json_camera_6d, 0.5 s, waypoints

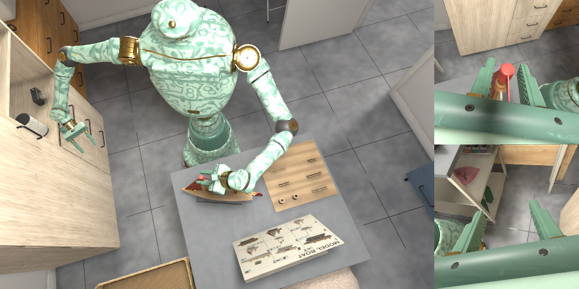R -664 13 1364, 52 80 31, -80 58 -17, 62. L -66 137 1097, -79 1 61, 25 -90 34, 33. Base. Camera 1414, -7 -37 -93
{"right": {"position": [-0.664, 0.013, 1.364], "rotation": [0.316, 0.155, -0.936, -0.795, 0.582, -0.172], "gripper": 0.062}, "left": {"position": [-0.066, 0.137, 1.097], "rotation": [-0.553, -0.426, -0.716, 0.252, -0.904, 0.344], "gripper": 0.033}, "base": [0.000, 0.000, 0.000]}

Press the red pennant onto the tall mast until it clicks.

{"right": {"position": [-0.664, 0.013, 1.364], "rotation": [0.317, 0.156, -0.936, -0.795, 0.581, -0.173], "gripper": 0.062}, "left": {"position": [-0.025, 0.120, 1.049], "rotation": [-0.552, -0.427, -0.716, 0.251, -0.904, 0.345], "gripper": 0.033}, "base": [0.000, 0.000, 0.000]}
